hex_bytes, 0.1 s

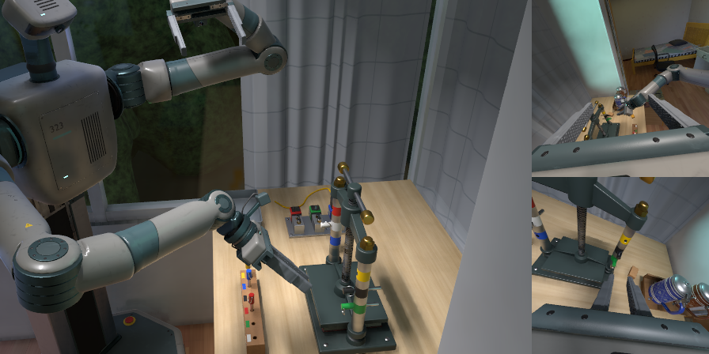R 74 752 798, 73 68 -11, 10 -26 -96, 29. L -123 310 1108, 31 40 -86, -95 9 -30, 128. Camera 1756, -1 52 86, 100 1 0

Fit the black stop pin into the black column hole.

done
